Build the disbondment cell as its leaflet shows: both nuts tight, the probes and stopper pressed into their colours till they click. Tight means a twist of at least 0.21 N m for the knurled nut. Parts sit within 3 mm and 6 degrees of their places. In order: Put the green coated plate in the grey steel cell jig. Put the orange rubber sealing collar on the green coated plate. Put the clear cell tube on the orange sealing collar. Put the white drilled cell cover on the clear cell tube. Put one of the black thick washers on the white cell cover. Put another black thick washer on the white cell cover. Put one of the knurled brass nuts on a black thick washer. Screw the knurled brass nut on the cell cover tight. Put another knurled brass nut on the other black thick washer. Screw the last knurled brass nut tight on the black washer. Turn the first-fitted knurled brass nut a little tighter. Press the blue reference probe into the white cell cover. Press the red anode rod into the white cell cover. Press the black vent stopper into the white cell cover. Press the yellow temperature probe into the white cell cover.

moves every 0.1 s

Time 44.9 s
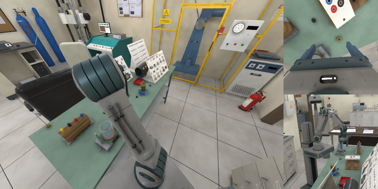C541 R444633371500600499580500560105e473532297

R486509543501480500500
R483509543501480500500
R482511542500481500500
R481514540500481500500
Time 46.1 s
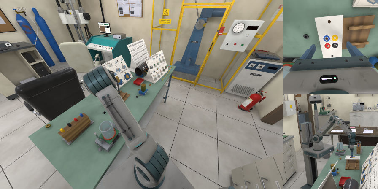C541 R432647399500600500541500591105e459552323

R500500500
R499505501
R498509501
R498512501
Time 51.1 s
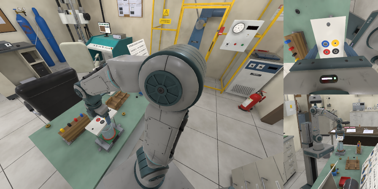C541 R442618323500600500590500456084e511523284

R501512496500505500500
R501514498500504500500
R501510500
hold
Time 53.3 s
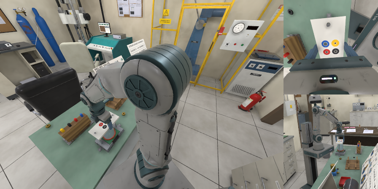C541 R443630323499600500587500451084e504523282

hold
hold
hold
hold
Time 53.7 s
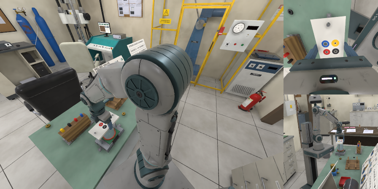C541 R443629323500600500587500451084e505523282

hold
R500499500501500499500
R500500500
R500502500
hold
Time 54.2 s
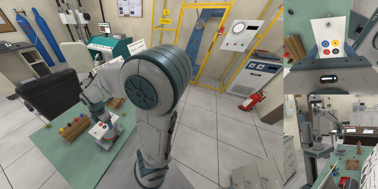C541 R443629323500600500587500451084e504523282

hold
R501501501
R501501500
R500501500
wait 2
R499502500
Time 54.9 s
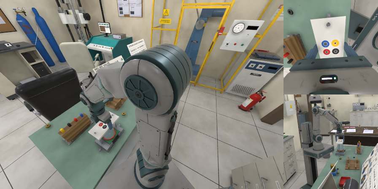C541 R443629323500600500587500451084e504523282

R499502501
R500501501
hold
R500500500
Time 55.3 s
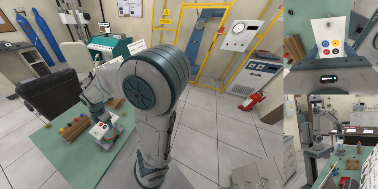C541 R443630323501600501587500451084e504523282

R500501500
R500501500
R500501500
R500501500
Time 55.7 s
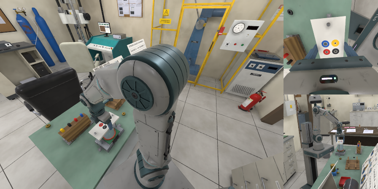C541 R443631323500600501587500451084e503523281

R500502500
hold
R501501500
R500502500
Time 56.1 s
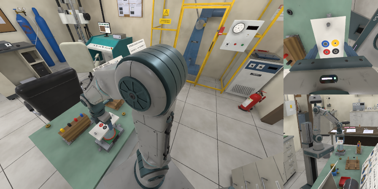C541 R443632323501600501587500451084e502523281

R500502500
R500502500
hold
R500501500
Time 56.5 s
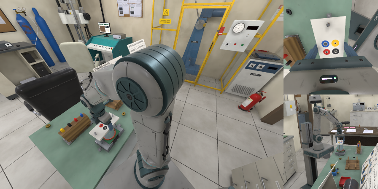C541 R443632323500600500587500451084e501523281

R500502501
R501502501500499500500
R501502500
R500502500500500500500
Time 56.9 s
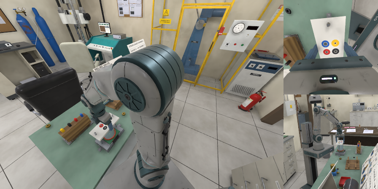C541 R443633323500600500587499452084e501523281

R500502500499500500500
hold
R501501499499500500500
hold
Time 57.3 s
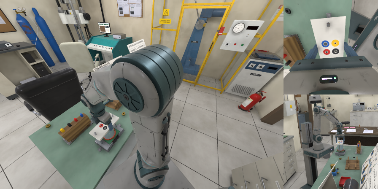C541 R442633323501600499587499451084e500523281

R500499500500500500500
hold
hold
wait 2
R500500501500500500514
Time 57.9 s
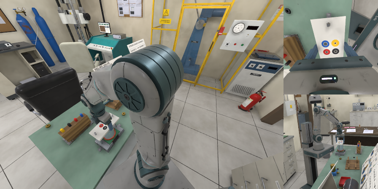C541 R443633323501600499587499451084e500523281

hold
R500500500
hold
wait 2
R500490500
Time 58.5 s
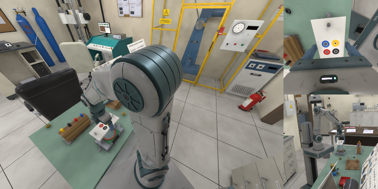C541 R442633323501600499587499451098e500523281

R500481500
R500481502
R499487504
R495490510
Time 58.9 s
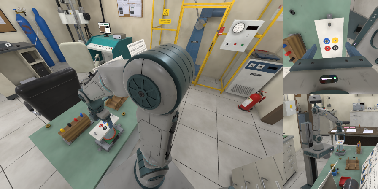C541 R442626323500600499587499452098e505523282

R492492517500500500496
R485495531
R478498543501500500483
R475503549
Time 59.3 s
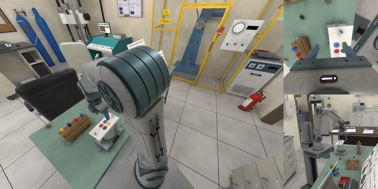C541 R437623333500600499587499452080e491524281

R476506549501500500484
R476511549
R476516548500500500483
R478523545e452528526
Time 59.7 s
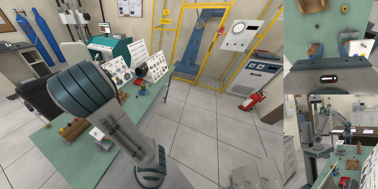C541 R425628356501600499587499451044e466533288

R480530541501500501500
R483539533
R487546526
R491548517
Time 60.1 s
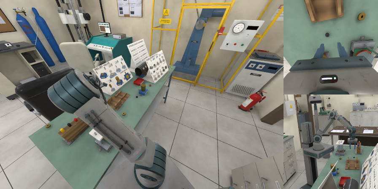C541 R419641370500600499587499451044e451546300

R494545510501500500497
R498537504
R500527502
R500514500
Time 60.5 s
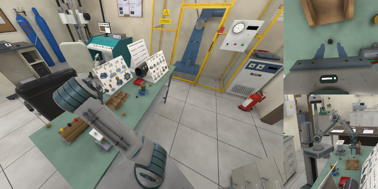C541 R417660374501600500587499451041e445553306

hold
hold
hold
hold
hold
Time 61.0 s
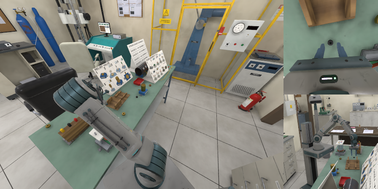C541 R417661374500600500587500451041e445554306

R500507500500501501500
R499513501
R499515501
R500513500
